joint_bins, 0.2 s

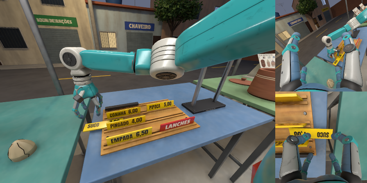R joints 62 16 -50 64 55 -94 26, 531 -87 94, 0 0 -100, 92 40 0, 72, tips 0 -43 123, 43 0 123, 0 42 123, -42 0 123. L joints 17 45 2 132 -89 49 -90, 414 177 395, 46 -88 -7, -82 -46 33, 126, tips 0 73 123, 73 0 123, 0 -73 123, -73 0 123. Torso joints 461. Base. Head -37 25. Camera 150 -55 338, 73 -54 -43, -60 -80 0

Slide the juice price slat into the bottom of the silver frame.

124 117 124 108 122 143 126 161 128 126 128 131 128 128 128 131 128 124 128 128 128 128 128 128 128 128 128 255 128 128 128 128 128 128 128 128 128 128 128 128 128 129 128 128 128 128
